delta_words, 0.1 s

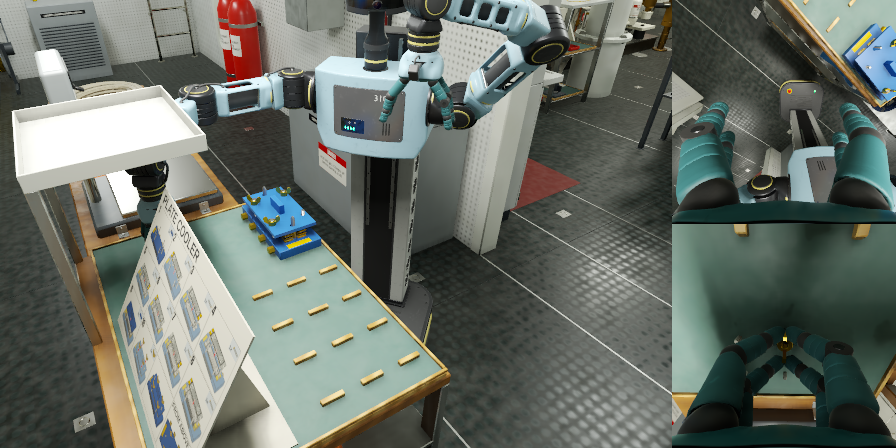R -410 667 902, 0 100 0, -85 0 -53, 0, tips 19 -6 131, 19 9 131, -19 8 130, -19 -7 131. L 160 369 926, 0 100 0, -94 0 33, 112, tips 19 66 131, 19 -66 131, -19 -66 131, -19 66 131. Base. Camera 710, -1 56 83, 100 2 0

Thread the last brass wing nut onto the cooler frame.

R right 44 up 11 away 20 tipaway 0t500509495i500485493m500485493r500515492 L right 0 tipaway 0 B500500500
